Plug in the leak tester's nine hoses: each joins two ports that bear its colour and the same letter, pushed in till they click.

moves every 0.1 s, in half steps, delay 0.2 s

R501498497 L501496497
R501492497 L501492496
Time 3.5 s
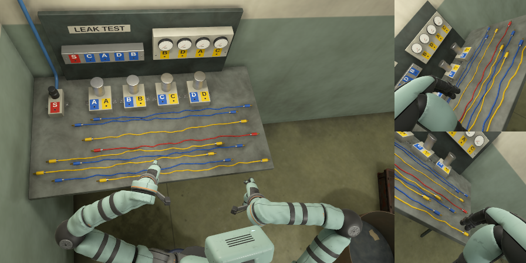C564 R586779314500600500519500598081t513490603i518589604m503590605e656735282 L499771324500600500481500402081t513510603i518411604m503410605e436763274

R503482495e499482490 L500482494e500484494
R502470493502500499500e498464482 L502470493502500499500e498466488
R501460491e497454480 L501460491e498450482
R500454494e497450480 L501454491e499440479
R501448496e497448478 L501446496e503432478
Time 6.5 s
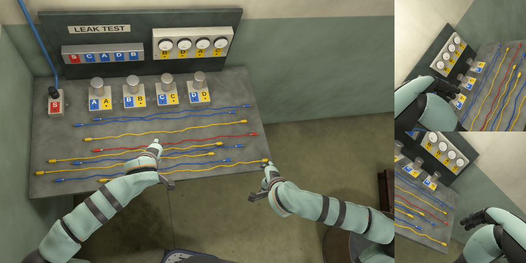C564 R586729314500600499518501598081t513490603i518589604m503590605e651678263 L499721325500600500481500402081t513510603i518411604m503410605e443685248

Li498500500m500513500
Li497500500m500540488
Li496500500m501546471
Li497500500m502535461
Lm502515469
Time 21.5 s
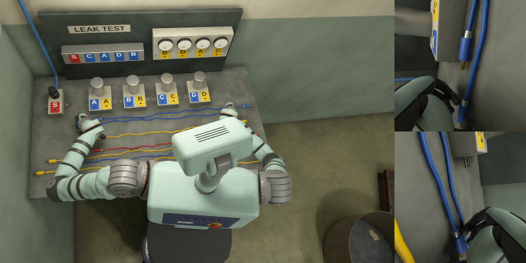C564 R595834432555583509484500599014t514521591i514559591m505537562e624791349 L406834402441580492514500401014t514480591i514442591m505463563e418779313

hold
Rt501503499i500497500 Lt500497500i500502500
R500498500t501505499i501495500 L502498499502498499500t501495500i501505500
Rt501505500
Ri501495500 L501496497500500500500i501505500
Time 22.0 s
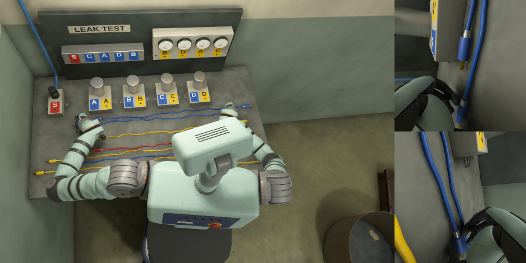C564 R595834432555583509484500599013t514522591i514558592m505537562e624792349 L406834402441580492514500401013t514478591i514443591m505463563e418779313

Ri500495500 Li500505500
Ri500495500 Lt500498500i500505500
Rt500501500i501495500 Lt500498500i500503500
Rt500502500i501494500 Lt500498498i500503498m500500499
Rt500499499i500499499 Lt501489494i502511493m500500497
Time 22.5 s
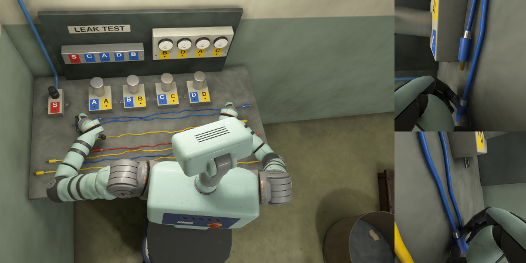C564 R595834432555583509484500599006t515526591i515552592m505537562e623791349 L406834402441580492514500401005t514474591i515450592m506463563e418780313

Rt501506496i502492495m500500499 Lt502483490i504516489
Rt502515492i504484490m500500497 L502496499t502487493i503513492m500500497
Rt503522487i505479485 L502496499t501489496i502511495m500500497
Rm500500497 Lt501491496i502510495
Rm500500497 Lm500500497
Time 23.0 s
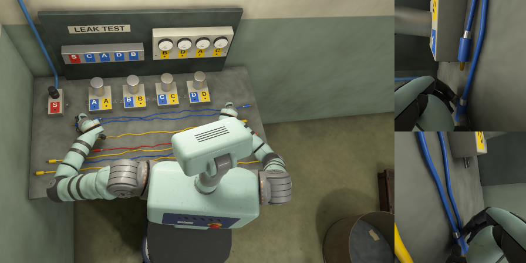C564 R595834432555583509484500599003t515528590i515550591m505537560e623791349 L406834402441580492514500401003t515473589i515451591m506463559e418780313

hold
Ri505479485m500500497 Lm499504503
hold
Lm499504504
Rt503521487m500500498 Lm500503504
Lm500503505
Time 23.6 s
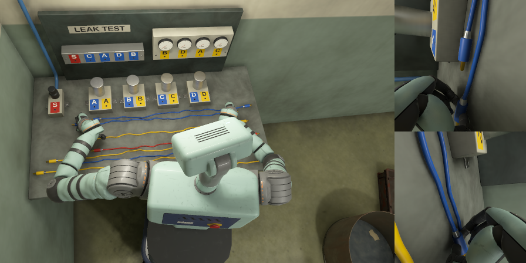C564 R595834432555583509484500599002t515528590i515550592m505537556e623791349 L406834402441580492514500401001t515473590i515451591m505467560e418780313

Lm500503505
Rm500501498
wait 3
Rm500497505
hold
Rm500497505
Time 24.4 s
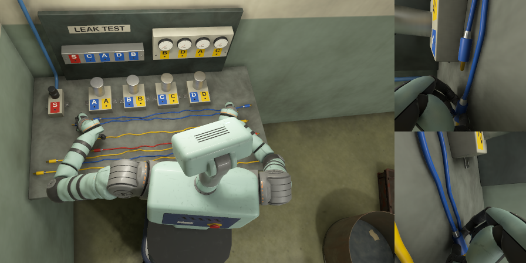C564 R595834432555583509484500599003t515528590i515550592m505538552e623791349 L406834402441580492514500401000t515473590i515451591m505471566e418780313

Rm500497505
Rm500497504
Rm500497505
Rm500497505
hold
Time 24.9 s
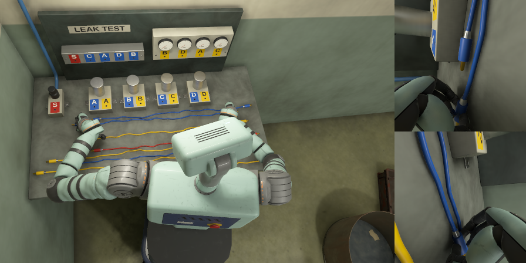C564 R595834432555583509484500599000t515529590i515550592m505532561e623791349 L406834402441580492514500401000t515473590i515451591m505471566e418780313

hold
R503482497 L501482497
R501462497500502500500 L502464499e487482500
R498438501501504504500 L504444501500502500500
R492424501501504510500e499494511 L508432504500506500500
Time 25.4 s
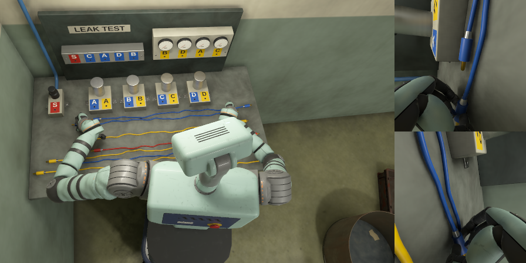C564 R595832432555583509484500599000t515528590i515550592m505529565e624791349 L406833402441580492514500401000t515473590i515451591m505471566e417779313

R482442504505506521500 L517432513501516497500
R476466510508510529500 L527440525503526495500
R472482512507512533500 L531454530503532495500
R472488510508512535500 L532466531503532495500
R472492510510512535500 L532472531503532495500
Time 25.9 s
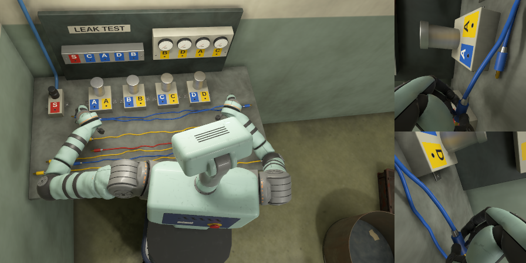C564 R590818434539591509491494599000t516529590i515549592m505529565e621792351 L410816407442582501499501400000t515473590i515451591m505471566e411768314

R472492510510512535500 L534472531503534495500
R472492510510512535500 L534472531503534495500
R473492509508512535500 L531472530503534495500
R471492508508512535500e490506495 L532472531503534495500
R471492508510512535500 L532474531502534493500
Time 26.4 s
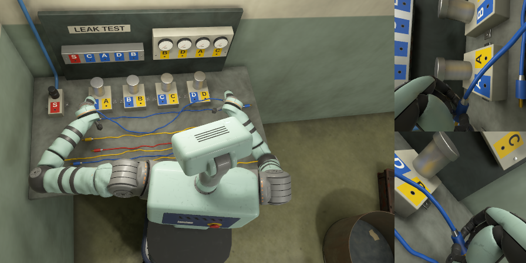C564 R580817437509599514506486599000t516529590i515549592m505529565e617794349 L419809417449584520468504405000t515473590i515451591m505471566e407759319

R473494509510512535500 L532474531502534493500
R473494509507512533500 L532472531502532493500
R471494508507512533500 L532472531503532495500
R471494508510512535500 L532472531503534495500
R472494510510512535500 L532472531502534493500
